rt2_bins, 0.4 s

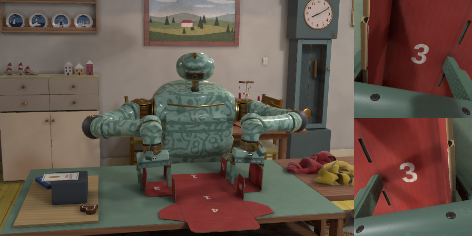R 565 -214 16, 0 7 -100, 0 -100 -7, 90. L 566 122 17, 0 -8 -100, -1 -100 8, 90. Base. Camera 2117 -384 545, -97 16 -18, 16 99 1

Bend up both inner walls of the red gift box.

0 128 138 142 128 128 128 46 128 118 142 128 128 128 47 128 128 128
